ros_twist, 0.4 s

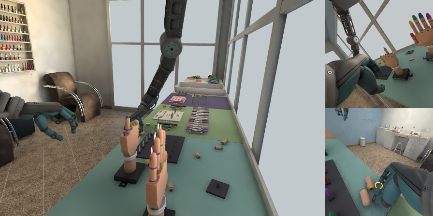R 302 -229 -4, -40 19 -90, 42 91 0, 9, tips 19 30 106, 18 63 107, 6 44 63, -10 42 56. L 114 143 173, -9 -46 -88, 17 87 -47, 28, tips 15 -25 124, 24 -68 125, 6 -69 125, -10 -40 66. Camera -503 283 425, 72 -63 -28, -66 -75 2

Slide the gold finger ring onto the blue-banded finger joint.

right_twist: {linear: {x: -0.007, y: 0.020, z: 0.078}, angular: {x: 0.00, y: 0.00, z: 0.22}}
right_gripper: {position: 0.000}
right_thumb: {thumb_x: 0.000, thumb_y: -0.003, thumb_z: 0.001}
right_index: {index_x: 0.000, index_y: 0.000, index_z: 0.000}
right_middle: {middle_x: 0.000, middle_y: 0.003, middle_z: -0.001}
right_ring: {ring_x: 0.000, ring_y: 0.002, ring_z: -0.003}
left_twist: {linear: {x: 0.000, y: 0.000, z: 0.000}, angular: {x: 0.00, y: 0.00, z: 0.00}}
left_gripper: {position: 0.028}
left_thumb: {thumb_x: 0.000, thumb_y: 0.000, thumb_z: 0.000}
left_index: {index_x: 0.000, index_y: 0.000, index_z: 0.000}
left_middle: {middle_x: 0.000, middle_y: 0.000, middle_z: 0.000}
left_ring: {ring_x: 0.000, ring_y: 0.000, ring_z: 0.000}
